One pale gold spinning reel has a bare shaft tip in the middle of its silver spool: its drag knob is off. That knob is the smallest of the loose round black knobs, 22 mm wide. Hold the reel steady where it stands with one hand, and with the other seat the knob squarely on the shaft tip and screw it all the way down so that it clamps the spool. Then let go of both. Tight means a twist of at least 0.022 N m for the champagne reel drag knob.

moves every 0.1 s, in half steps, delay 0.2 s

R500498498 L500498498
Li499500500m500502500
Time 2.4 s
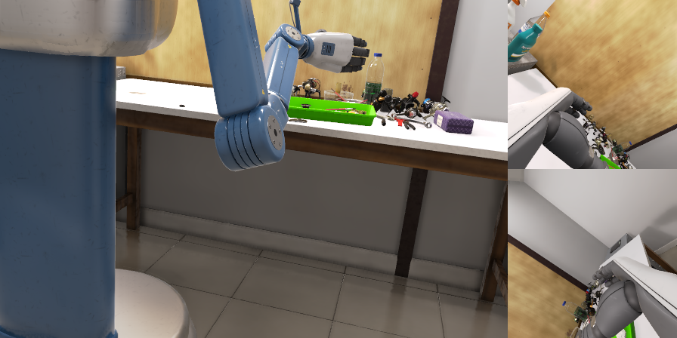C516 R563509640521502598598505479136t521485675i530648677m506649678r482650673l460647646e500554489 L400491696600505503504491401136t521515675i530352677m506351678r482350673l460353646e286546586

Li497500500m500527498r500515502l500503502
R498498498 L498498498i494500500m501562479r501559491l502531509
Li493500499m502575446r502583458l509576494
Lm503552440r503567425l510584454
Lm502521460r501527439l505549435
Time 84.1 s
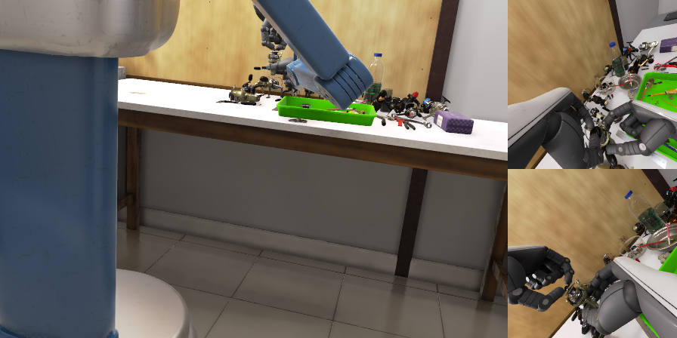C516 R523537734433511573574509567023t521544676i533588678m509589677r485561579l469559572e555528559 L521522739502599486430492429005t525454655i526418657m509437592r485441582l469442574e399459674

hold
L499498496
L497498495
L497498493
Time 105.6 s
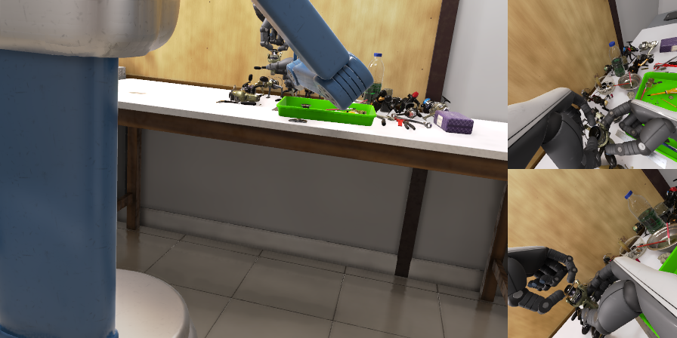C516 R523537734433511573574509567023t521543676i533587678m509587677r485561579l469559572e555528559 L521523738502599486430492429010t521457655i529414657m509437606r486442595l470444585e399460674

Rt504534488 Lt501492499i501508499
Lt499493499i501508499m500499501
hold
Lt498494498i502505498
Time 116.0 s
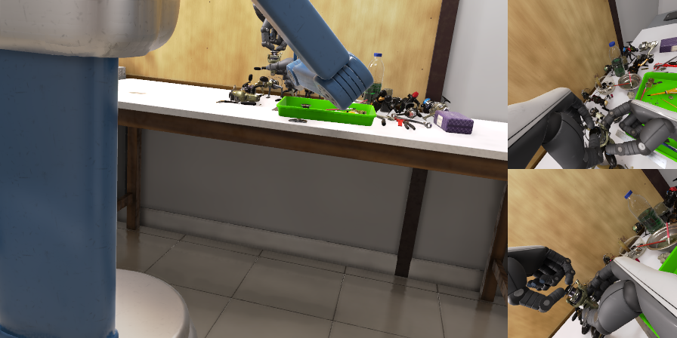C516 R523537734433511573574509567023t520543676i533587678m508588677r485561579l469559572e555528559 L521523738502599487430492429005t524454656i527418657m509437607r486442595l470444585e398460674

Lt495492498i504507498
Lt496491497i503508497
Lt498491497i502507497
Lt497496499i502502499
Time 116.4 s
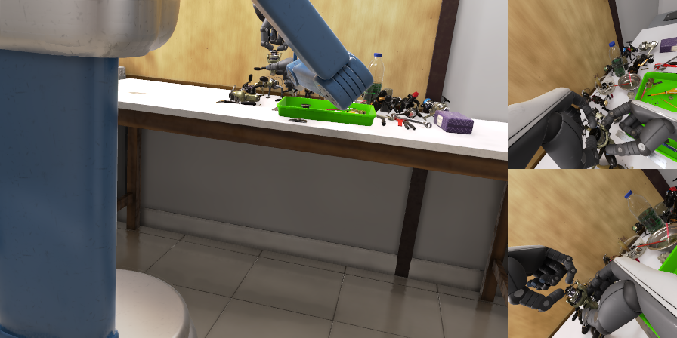C516 R523537734433511573574509567023t520543676i533587678m508588677r485561579l469559572e555528559 L521523738502599487430492429003t516452656i533420658m509436607r486442595l470444585e399460674

Lt497499499i503499499
Lt497501500i504497500
Lt499503499i501496500
Lt505506500i496494500
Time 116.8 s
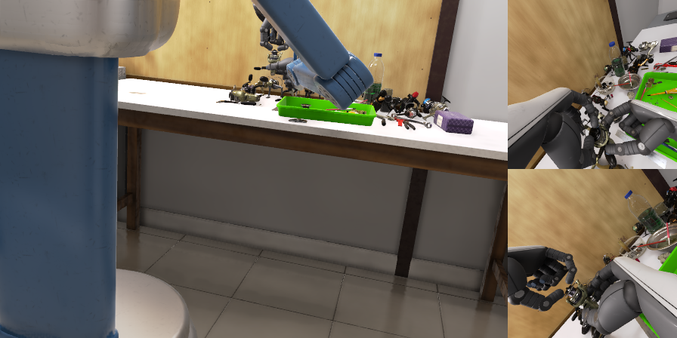C516 R523537734433511573574509567023t520543676i533587678m508588677r485561579l469559572e555528559 L521523738502599487430492429000t511450655i538421656m509436607r486442595l470444585e398460674

Lt511506500i490494500
Lt514505500i488496500
Lt510501500i492500500
Lt505497499i497504499
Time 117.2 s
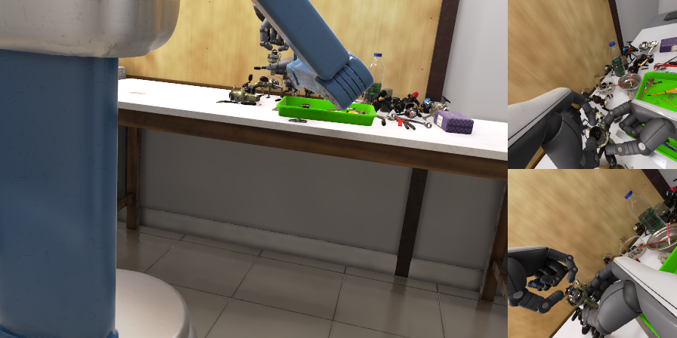C516 R523537734433511573574509567023t520543676i533587678m508588677r485561579l469559572e555528559 L521523738502599486430492429010t519457655i531414657m509436607r486442595l470444585e399460674

Lt501493499i500507499
Ri497478491m501487495 Lt500492499i500508499
Lt499494499
L497498497t498494498i501505498
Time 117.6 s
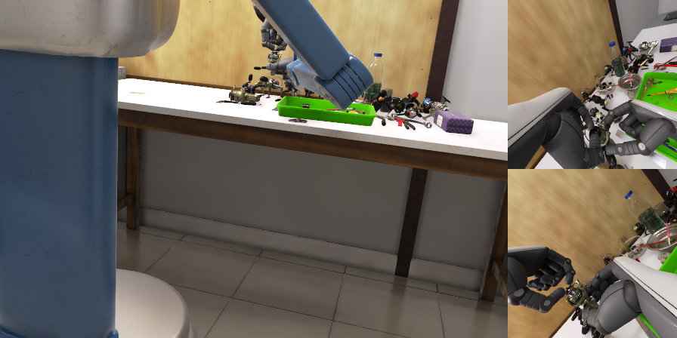C516 R523537734433511573574509567023t520543676i533587678m508588677r485561579l469559572e555528559 L521523738502599487430492429006t526454655i526418656m509437607r486442595l470444585e399460674

Lt497494498i503505498
Lt496493498i504506498
Lt495492498i505506498
Lt495492498i504507498
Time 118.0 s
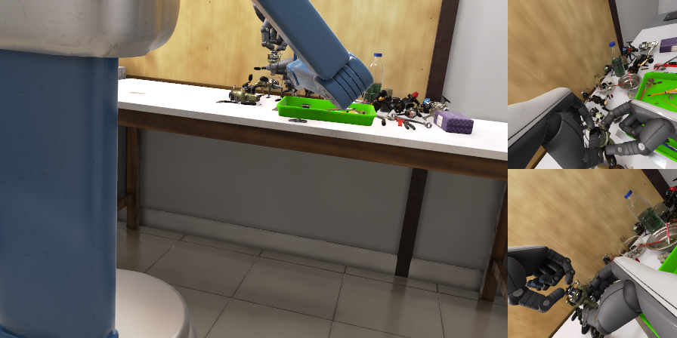C516 R523537734433511573574509566023t520543676i533587678m509588677r485561579l469559572e555528559 L521523738502599487430492429006t523454656i527418657m509437607r486442595l470444585e398460674

Lt496491498i503507498
Lt497491497i502507497
Lt499491497
Lt498498499i503500500
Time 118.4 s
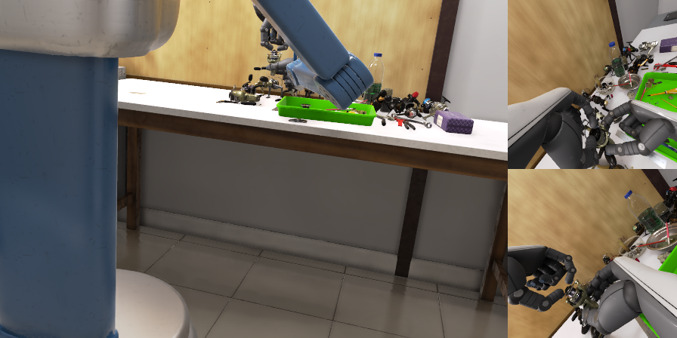C516 R523537734433511573574509566023t520543676i533587678m509588677r485561579l469559572e555528559 L521522738502599487430492429002t515452656i534421657m509436607r486442595l470444585e399460674

Lt497501499i504497500
Li503496500
Lt502504500i498494500
Lt509506500i492494500
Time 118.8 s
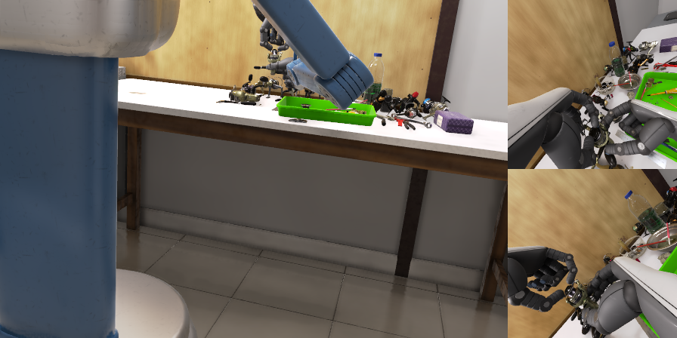C516 R523537734433511573574509567023t520543676i533587678m509588677r485561579l469559572e555528559 L521523738502599487430492429001t511451655i539421657m509436607r486442595l470444585e399460674

Lt513506500i488495500
Lt512503500i490498500
Lt507499500i495502500
Lt503494499i499506499
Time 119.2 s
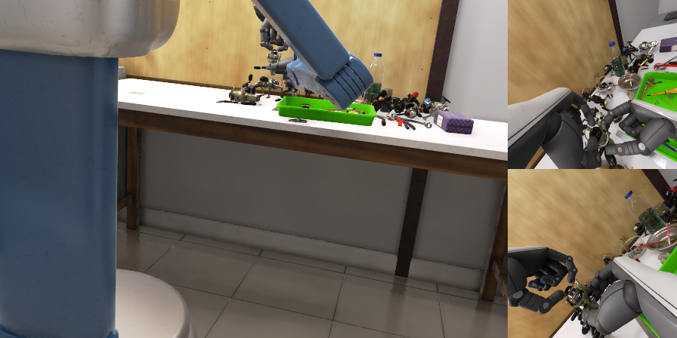C516 R523537734433511573574509567023t520543676i533587678m509588678r485561579l469559572e555528559 L521523738502599486430492429011t522458655i529414657m509436607r486442595l470444585e399460674

Lt501491498i501508498
Lt499492498i501507498
Lt498494499
Lt497494498i501505498
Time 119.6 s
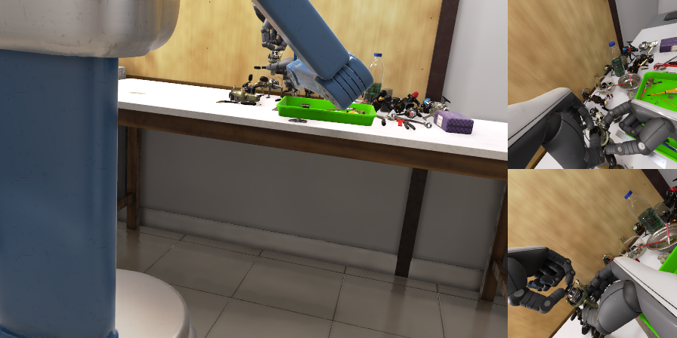C516 R523537734433511573574509567023t521543676i533587678m509588678r485561579l469559572e555528559 L521523738502599487430492429006t526454655i526418656m509437607r486442595l470444585e398460674

Rt506534488m499486494 Lt497493498i503505498
Lt495493498i504506498
Lt496492498i505506498
Lt496491498i504507498
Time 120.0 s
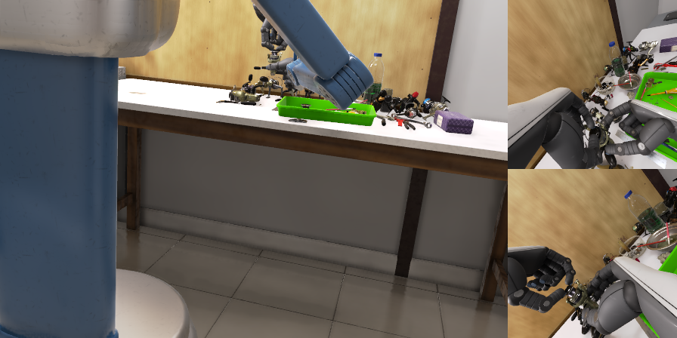C516 R523537734433511573574509567023t521543676i533587678m509588677r485561579l469559572e555528559 L521523738502599487430492429005t522454656i528418657m509436607r486442595l470444585e398460674

Lt497491498i503507498
Lt498491498i501507498
Lt497497499i502502499
Lt497500499i504499499
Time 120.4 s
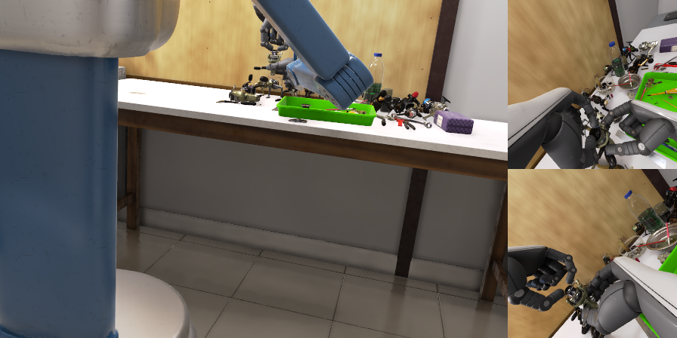C516 R523537734433511573574509566023t521543676i533587678m509588677r485561579l469559572e555528559 L521523738502599487430492429001t514451656i535421658m509436607r486442595l470444585e399460674

Lt497502499i504497499
Lt500504499i500495500
Lt506506500i494494501
Lt512506500i488495500
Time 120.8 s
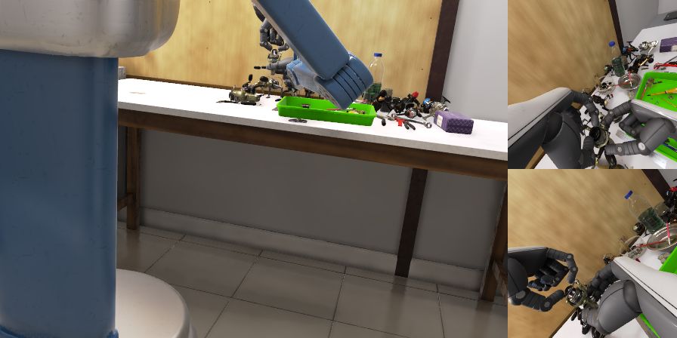C516 R523537734433511573574509567023t521543676i533587678m509588677r485561579l469559572e555528559 L521523738502599486430492429002t510452655i540420656m509436607r486442595l470444585e399460674

Lt513504500i488496500
Lt509500499i493500499
Lt504496499i498504499
Lt501492499i500508499
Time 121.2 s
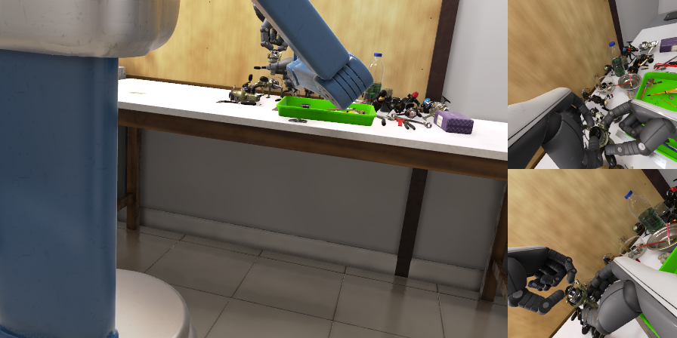C516 R523537734433511573574509567023t521543676i533587678m509588677r485561579l469559572e555528559 L521523738502599487430492429012t524458655i526413657m509436607r486442595l470444585e399460674

Lt501492499i501508499
Lt499494499
Lt498494498
Lt497494498i503505498
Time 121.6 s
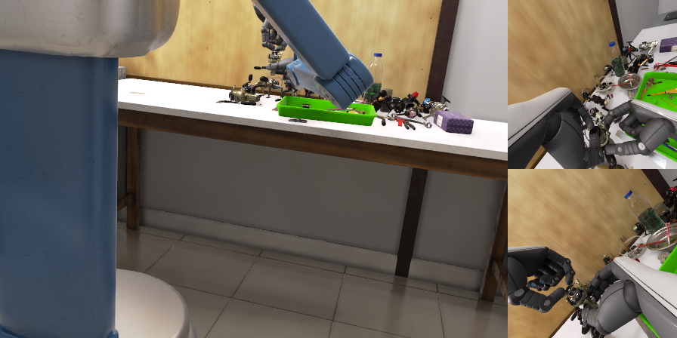C516 R523537734433511573574509567023t521543676i533587678m509588677r485561579l469559572e555528559 L521523738502599487430492429006t526454655i526418657m509437607r486442595l470444585e399460674

Lt496494498i504506497
Lt495493498i505507497
Lt495492498i504507498
Lt496491498i503508498
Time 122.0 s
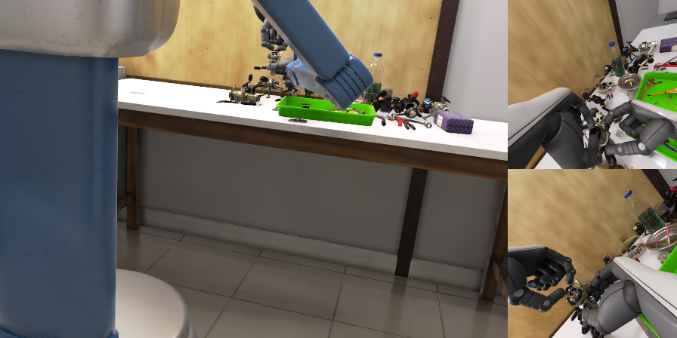C516 R523537734433511573574509567023t521543676i533587678m509588677r485561579l469559572e555528559 L521523738502599487430492429005t521453656i529418657m509436607r486442595l470444585e399460674

Lt498491498i502507498
Li501507497
Lt497499499i503500499
Lt496501499i503497499
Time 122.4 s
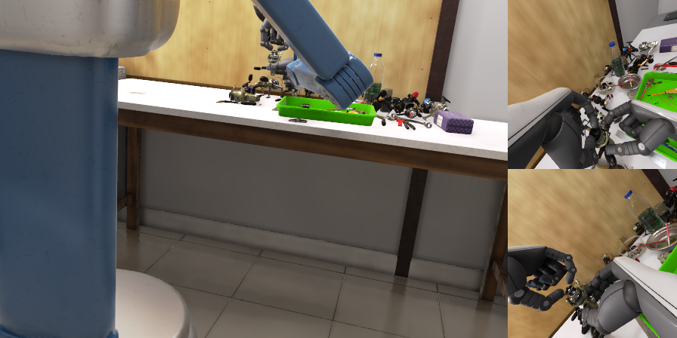C516 R523537734433511573574509566023t521543676i533587678m509588677r485561579l469559572e555528559 L521523738502599487430492429000t513451656i536422658m509436607r486442595l470444585e399460674

Lt498503500i502496500
Lt504505500i497494500
Lt510506500i491494500
Lt513505500i487495500
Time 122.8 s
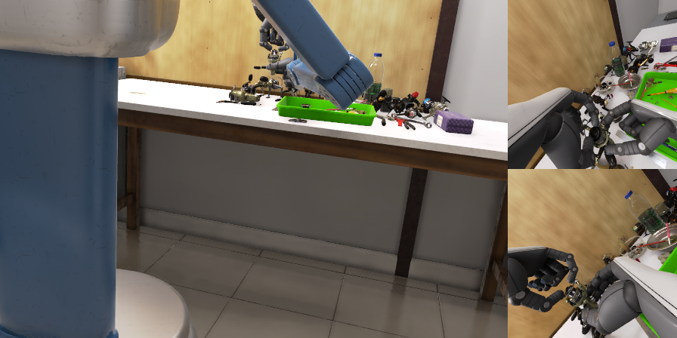C516 R523537734433511573574509567023t521543676i533587678m509588677r485561579l469559572e555528559 L521523738502599486430492429003t510452655i539419657m509436607r486442595l470444585e399460674

Lt511502500i491499500
Lt506498499i496503499
Lt502494499i500507499
Lt501492499i501508499
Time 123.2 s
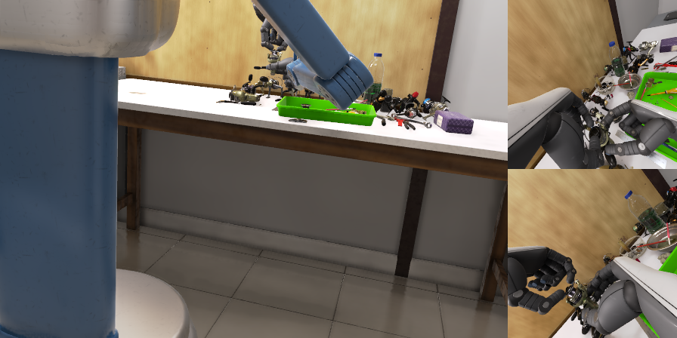C516 R523537734433511573574509567023t521543676i533587678m509588677r485561579l469559572e555528559 L521523738502599487430492429011t525457655i526414657m509436607r486442595l470444585e399460674

Lt499493499
Lt498494498i501505498
Lt497494498i502505498
Lt496494497i503506497
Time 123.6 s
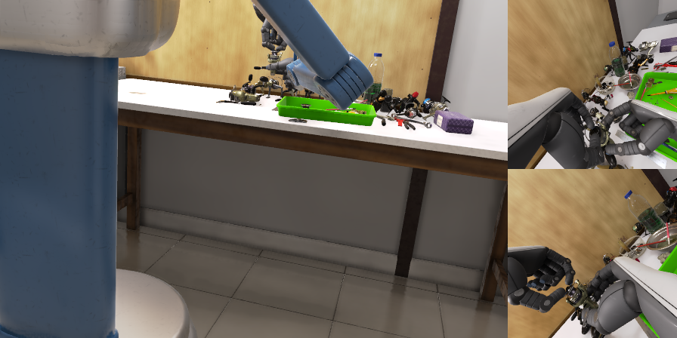C516 R523537734433511573574509567023t521543676i533587678m509588677r485561579l469559572e555528559 L521523738502599487430492429006t525454656i526418657m509436607r486442595l470444585e399460674

Lt496493498i504506498
Lt495492498i504507498
Lt496491498i504507498
Lt497491497i503507497
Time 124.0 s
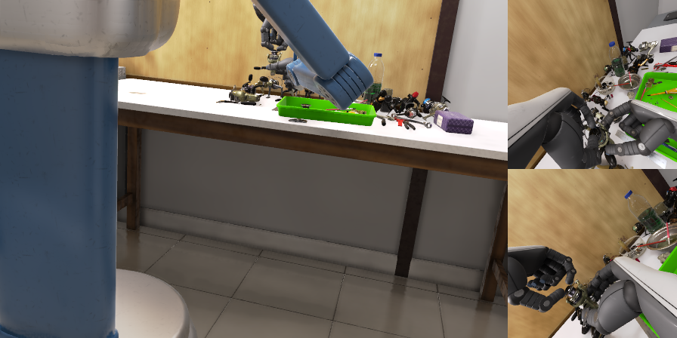C516 R523537734433511573574509567023t521543676i533587678m509588677r485561579l469559572e555528559 L521523738502599487430492429005t520453656i531419657m509436607r486442595l470444585e399460674

Lt499491497i501507497
Lt497498499i502501499
Lt496500499i503498500
Lt497502499i503497500
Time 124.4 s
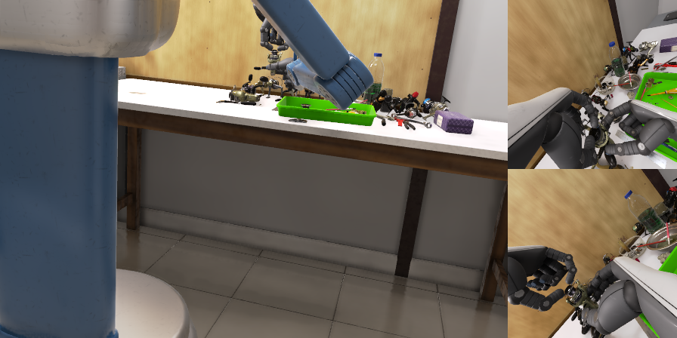C516 R523537734433511573574509566023t521543676i533587678m509588677r485561579l469559572e555528559 L521523738502599487430492429000t513451656i537422657m509436607r486442595l470444585e399460674

Ri497479492 Lt501504500i499495500
Lt508506500i493494500
Lt513506500i488494500
Lt512504500i489497500
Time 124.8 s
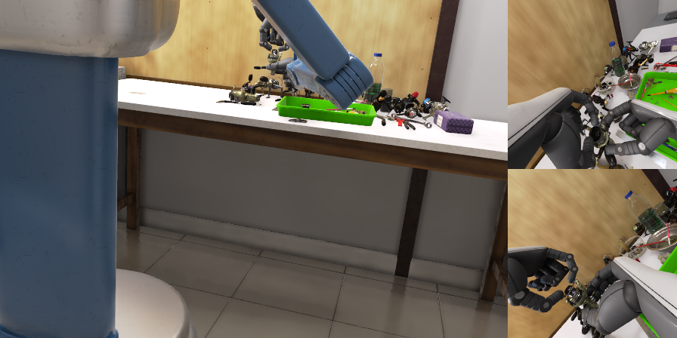C516 R523537734433511573574509567023t521543676i533587678m509588677r485561579l469559572e555528559 L521523738502599486430492429005t512453655i537418657m509436607r486442595l470444585e399460674

Lt508499500i494501500
Lt503495499i498505499
Lt501492499i501508499
Lt499493499i501508498
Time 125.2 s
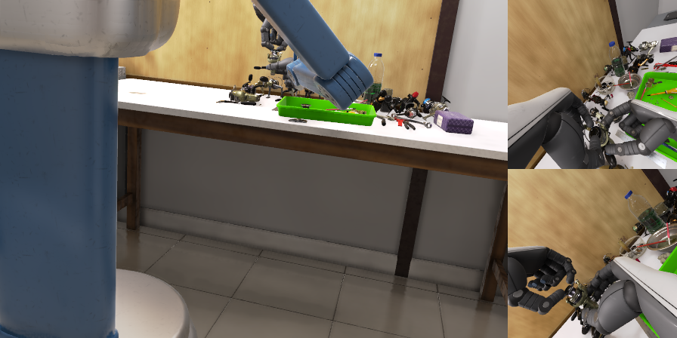C516 R523537734433511573574509567023t521543676i533587678m509588677r485561579l469559572e555528559 L521523738502599487430492429010t526457655i525414657m509436607r486442595l470444585e399460674

hold
Lt498494498i502505498
Lt497494498i503505498
Lt495493498i504506498
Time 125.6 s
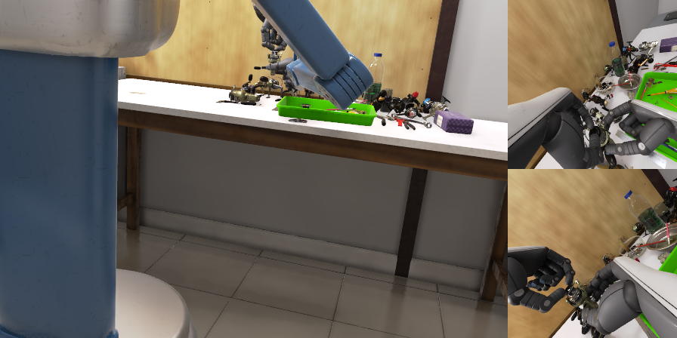C516 R523537734433511573574509567023t521543676i533587678m509588677r485561579l469559572e555528559 L521523738502599487430492429006t525454656i526418657m509437607r486442595l470444585e398460674

Lt495493498i504507498
Lt495492497i504507497
Lt497491497i504508497
Lt498491498
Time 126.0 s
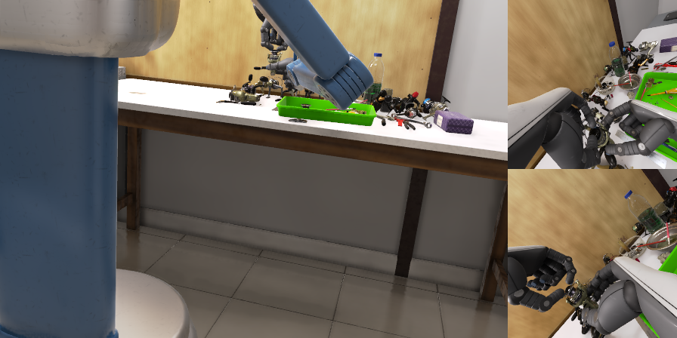C516 R523537734433511573574509567023t521543676i533587678m509588677r485561579l469559572e555528559 L521523738502599487430492429004t518453656i532419658m509436607r486442595l470444585e399460674

Lt497496500i502502500
Lt497499500i502499500
Lt497502499i503497500
Lt499504499i501496500
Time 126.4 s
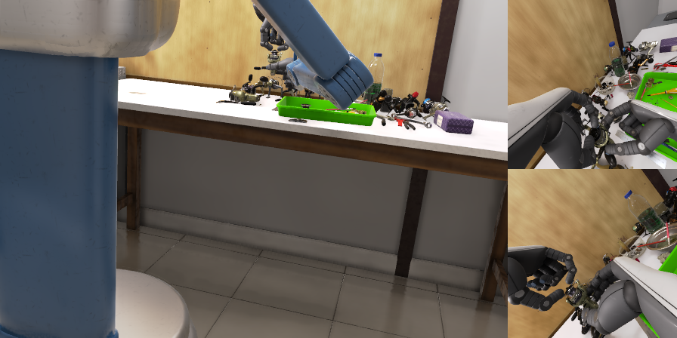C516 R523537734433511573574509567023t521543676i533587678m509588677r485561579l469559572e555528559 L521523738502599486430492429000t512450656i537422657m509436607r486442595l470444585e399460674

Lt505506500i496494500
Lt511506500i490494500
Lt514504500i488496500
Lt510501499i492499499
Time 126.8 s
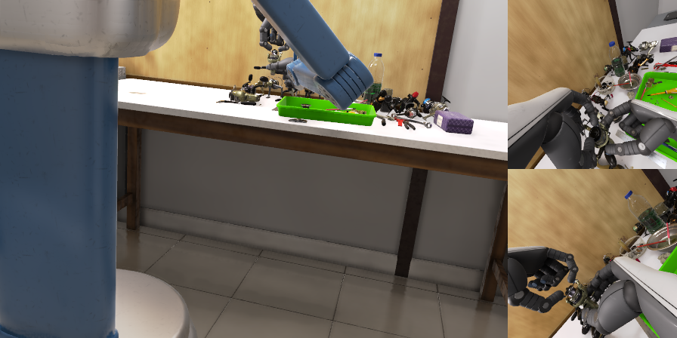C516 R523537734433511573574509567023t521543676i533587678m509588677r485561579l469559572e555528559 L521523738502599486430492429008t514455655i536416657m509436607r486442595l470444585e399460674

Lt505497499i497504499
Lt501493499i500507499
Lt500492499i500508499
Lt499494499
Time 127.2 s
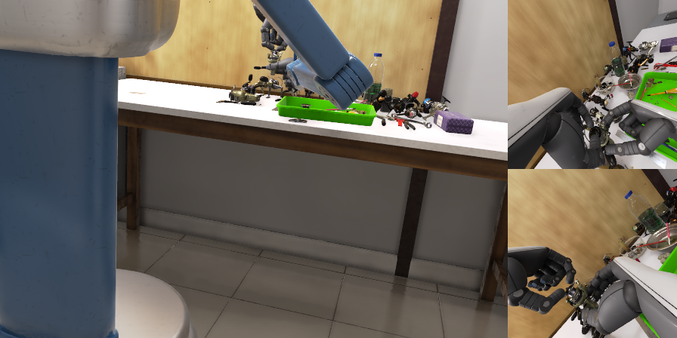C516 R523537734433511573574509567023t521543676i533587678m509588677r485561579l469559572e555528559 L521523738502599487430492429008t526456654i526416656m509436607r486442595l470444585e399460674

Lt498494499i501505498
Lt497494498i503505497
Lt496494498i504506498
Lt495493498i504507498
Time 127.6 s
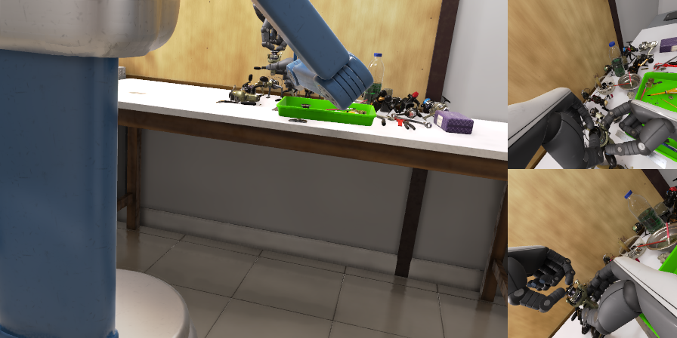C516 R523537734433511573574509567023t521543676i533587678m509588677r485561579l469559572e555528559 L521523738502599487430492429005t524454656i526418657m509437607r486442595l470444585e399460674

Lt495492498i504507498
Lt497491497i504507497
Lt498491497i503507497
Li501507497
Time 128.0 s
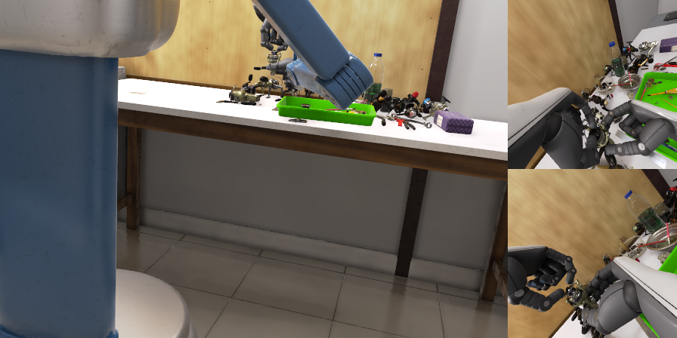C516 R523537734433511573574509567023t521543676i533587678m509588677r485561579l469559572e555528559 L521523738502599487430492429003t517452656i532420658m509436607r486442595l470444585e399460674

Lt497498499i502501499
Lt496501500i503498500
Lt497502500i503496500
Lt502505500i498494500
